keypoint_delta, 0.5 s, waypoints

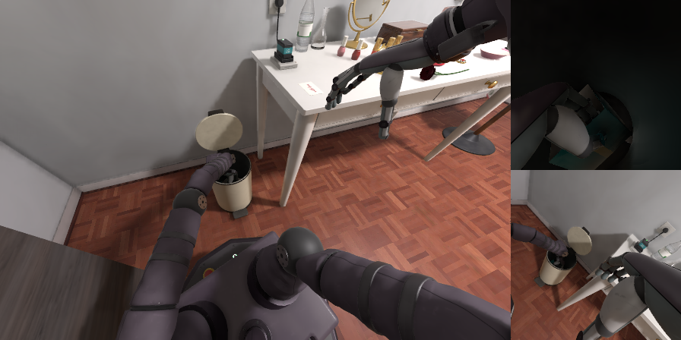R 219 221 321, 0 100 0, -56 0 83, 114, tips 15 -24 137, 21 109 141, 4 109 141, -13 110 136, -28 111 118. L -132 883 555, 6 90 -44, -40 -38 -83, 0, tips 15 -35 139, 21 -50 140, 5 -47 140, -13 -46 136, -27 -47 121. Camera 1060, 0 78 62, 100 0 0

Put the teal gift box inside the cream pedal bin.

L500506499500501501500501501t500498499i500502499m500501499r501501499l500500500
